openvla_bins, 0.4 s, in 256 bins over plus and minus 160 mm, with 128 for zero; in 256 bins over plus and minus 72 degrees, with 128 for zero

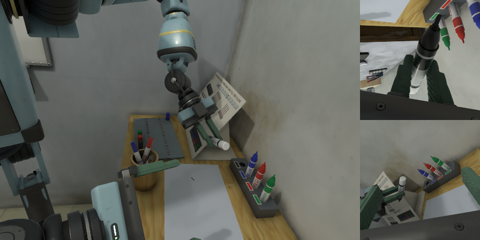R 1 130 299, 83 -9 55, 27 93 -26, 110. L 101 61 559, 51 84 -17, 85 -47 22, 20. Base. Camera 503, 11 -87 -49

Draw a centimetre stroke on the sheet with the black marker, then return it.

128 128 128 128 128 128 255 169 77 150 183 156 103 41 128 128 128
